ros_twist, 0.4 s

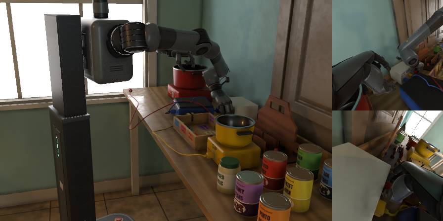R 616 -182 42, 16 -11 -98, -30 -95 6, 19, tips 15 30 123, 25 66 125, 6 66 125, -14 43 56. L 596 126 235, -1 -61 -80, -72 56 -42, 24, tips 17 -19 124, 26 -74 125, 6 -44 74, -13 -40 67. Base. Camera -494 -1335 574, 52 80 -31, 84 -54 1

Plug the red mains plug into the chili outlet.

right_twist: {linear: {x: 0.000, y: 0.000, z: 0.000}, angular: {x: 0.00, y: 0.00, z: 0.00}}
right_gripper: {position: 0.025}
right_thumb: {thumb_x: -0.002, thumb_y: -0.043, thumb_z: 0.012}
right_index: {index_x: 0.002, index_y: 0.027, index_z: 0.006}
right_middle: {middle_x: 0.000, middle_y: 0.025, middle_z: 0.007}
right_ring: {ring_x: 0.000, ring_y: 0.000, ring_z: 0.000}
left_twist: {linear: {x: 0.000, y: 0.000, z: 0.000}, angular: {x: 0.00, y: 0.00, z: 0.00}}
left_gripper: {position: 0.024}
left_thumb: {thumb_x: 0.000, thumb_y: 0.000, thumb_z: 0.000}
left_index: {index_x: 0.000, index_y: 0.000, index_z: 0.000}
left_middle: {middle_x: 0.000, middle_y: 0.000, middle_z: 0.000}
left_ring: {ring_x: 0.000, ring_y: 0.000, ring_z: 0.000}
cmd_vel: {linear: {x: 0.000, y: 0.000}, angular: {z: -0.002}}
